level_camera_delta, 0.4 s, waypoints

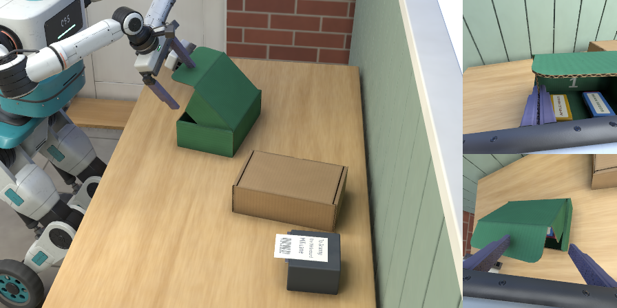R -123 903 1645, 47 83 29, -28 46 -84, 128. L -15 977 1823, 89 37 -27, -26 -8 -96, 2. Base. Camera 1869, 1 57 82, 100 -1 0

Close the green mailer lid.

R510526500500496507500 L502501500501499502498 B500500500
